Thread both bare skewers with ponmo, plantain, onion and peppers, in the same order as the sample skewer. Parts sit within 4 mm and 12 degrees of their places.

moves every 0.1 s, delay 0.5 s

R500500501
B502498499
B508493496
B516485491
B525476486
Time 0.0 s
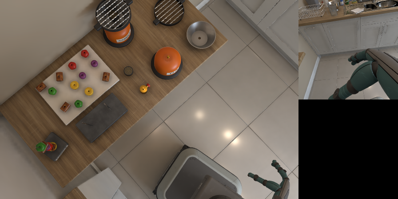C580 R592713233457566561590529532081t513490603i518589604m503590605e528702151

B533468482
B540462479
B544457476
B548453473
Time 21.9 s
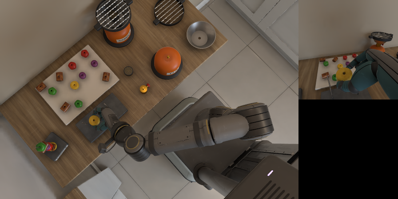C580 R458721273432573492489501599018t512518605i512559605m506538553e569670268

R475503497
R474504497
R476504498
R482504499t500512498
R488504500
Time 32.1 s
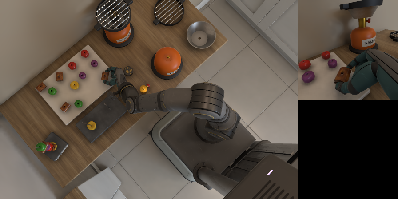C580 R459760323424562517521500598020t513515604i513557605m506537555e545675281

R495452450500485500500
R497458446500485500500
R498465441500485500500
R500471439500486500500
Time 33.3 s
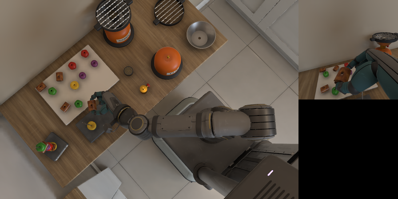C580 R456721284422562489486500599020t513515604i513557605m506538553e572671267

R500500501
hold
R499500501
R494500500
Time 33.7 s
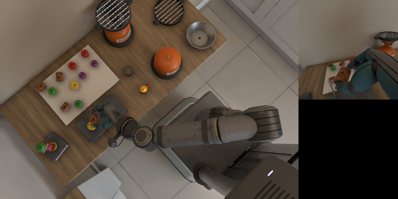C580 R458721275423562484480500598020t513515604i513557605m506538553e575671266

R489500499
R481502498
R476503497
R475504497
R477504497
R483504498
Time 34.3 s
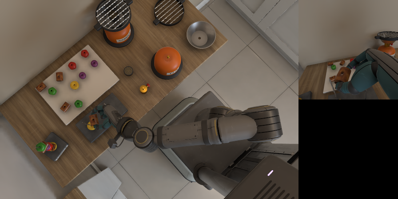C580 R457721274423562484480500598020t513515604i513557605m506538553e574671267

R488504499
R494504500t502511498
R497504500
R499504501
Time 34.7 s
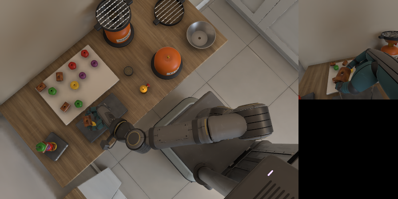C580 R450722273423562484480500598020t513515604i513557605m506538553e566670268

R500505501
R500506501
R501507501
R501509501
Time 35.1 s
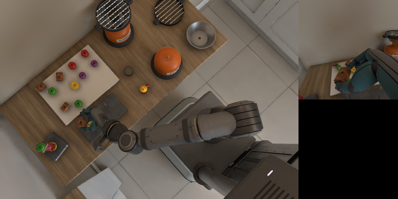C580 R447723273423562484480500598020t513515604i513557605m506538553e563671269

R501512501
R500517501
R500522501
R500530501
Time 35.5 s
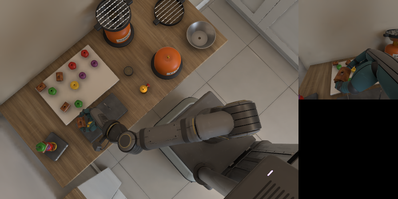C580 R446725273423562484480500598020t514515604i513557605m506538553e561671270

R500538501
R501546501
R501552501
R501555501t499510498i501489497
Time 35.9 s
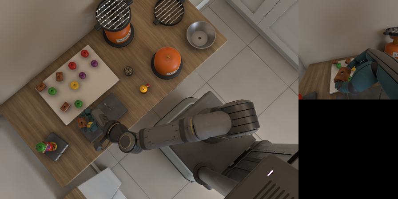C580 R447728273423562484480500598020t514515604i513557605m506538553e560671270

R501554501
R501545501
R501534500
R501523500
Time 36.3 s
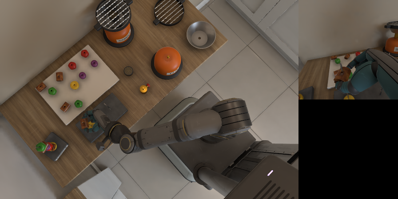C580 R446738273423562484480500598020t514515604i513557605m506538553e555672271

R501515501
hold
R500504501
hold
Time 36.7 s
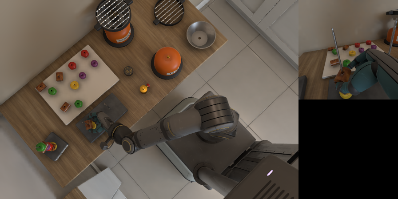C580 R446756273423562484480500598020t513515604i512557605m506538553e543676274

hold
hold
Rt501508499i502492498
R501500501t500503500i500497500
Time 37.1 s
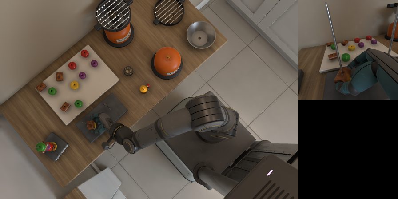C580 R447760273423562484480500598020t513515604i512557605m506538553e540677274

Rt500499500i500501500
R501498501t500499500
R501494500t500498500i500501500
R502487499t500498500i500502500
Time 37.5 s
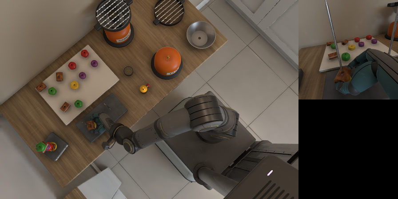C580 R447761273423562484480500598020t513515604i512557605m506538553e540677274

R504474498t500495500i500507500m500500501
R506462498t500490500i500515499m500499505
R509447499t500489500i500517499m500498506
R510437503t500494500i500510500m500499506
R510429509500502500500i500503500m500500505
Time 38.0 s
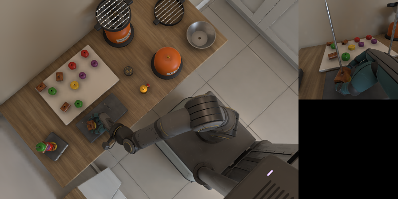C580 R447761273423562484480500598023t513513604i512560605m506538553e540677274

R509429518499503501500
R506438534499506501500
R502453550499507502500
R497476563500509502500
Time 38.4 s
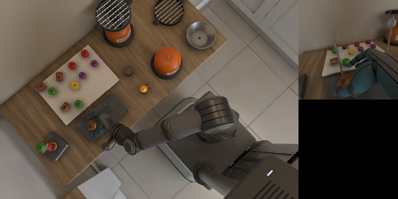C580 R448752272423562484480500598038t512504604i512573605m506537557e548674272

R492496570500510502500
R489515572500511502500
R487527570500511502500
R485537567500510502500
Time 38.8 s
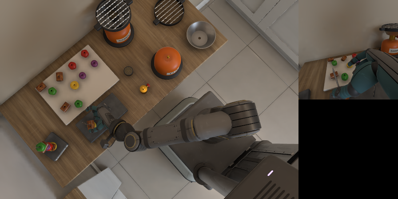C580 R451729278422561487483500599042t513502604i512576605m506537562e565670269

R484542564500509502500
R483546561500508502500
R482549558500506502500
R481550554
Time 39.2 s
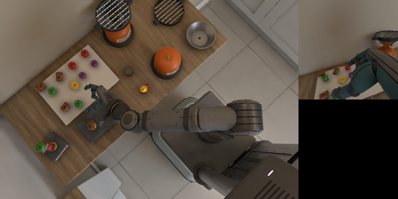C580 R449727298420560495493500600042t513502604i512576605m506537562e560671272

R481549548500502501500e457525526
R483542538
R487532527
R492519515
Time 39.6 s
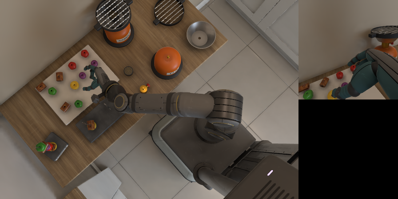C580 R444739317419558502503500600042t513502604i512576605m506537562e547674280

R496509508
hold
hold
hold
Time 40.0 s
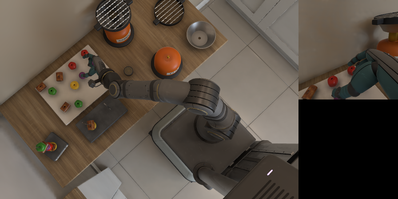C580 R439752330419558504505501600042t513502604i512576605m506537562e538680286

hold
R489502501t500506500i500494500
R479506502
R471511502i500494500
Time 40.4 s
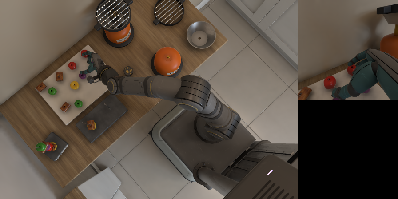C580 R437757334418558504505500600042t513502604i512576605m506537562e534683289

R470515502t500504500i500495500
R475518502t500503500i500494500
R480520501t500504500i500495500
R487519501t500504500i500495500
R492517501t500504500i500495500
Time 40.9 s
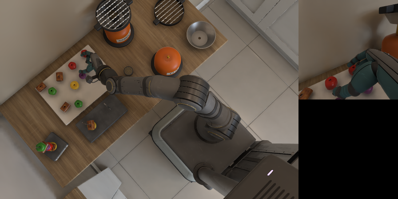C580 R433758334418558504506500600035t512507604i512571605m506537562e530686290

R497511501t500504500i500495500
Rt500504500i500495500
Rt500504500i500495500
Rt500504500i500495500
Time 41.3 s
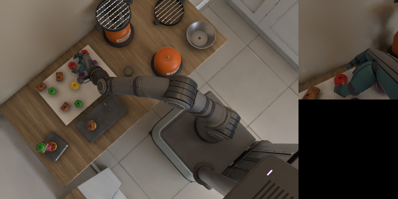C580 R426764335419558504506500600027t512511604i512565605m506537562e524692291

Rt500499500i500499500
Rt500504499i501496499
Rt501509499i502493498m500500498
Rt501512498i502490497m500500497
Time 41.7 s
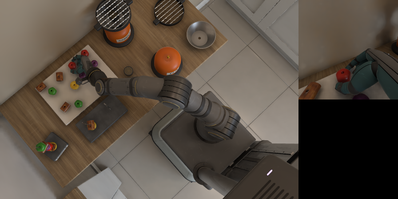C580 R424767335418558504506500600021t513515604i512560605m506537562e522694292

Ri501491498
Ri501490498m500500497
Rt501511498
Rm500500497
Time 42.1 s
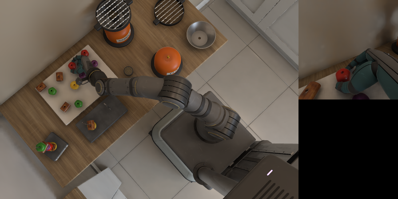C580 R424767335418558504505500600018t513516604i513557605m506537562e522694292

hold
R500493501501500500500
R500486501m500500498
R501472500
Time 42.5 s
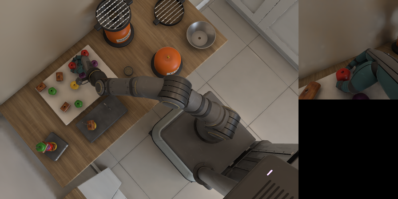C580 R424767335418558504505500600016t513518604i513556605m506537559e522694292

R503459497
R507446491500498500500m500501498
R511438484500497500500
R516436474500495500500
R521439465500495500500
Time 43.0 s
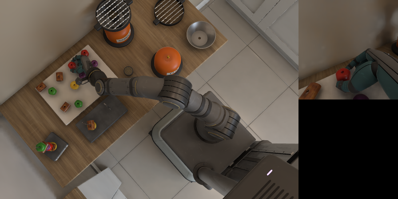C580 R424766335418558505506500600016t513518604i513556605m506537556e523694292

R526445457500494500500
R529452450500493500500
R532460446500493500500
R534467442500493499500
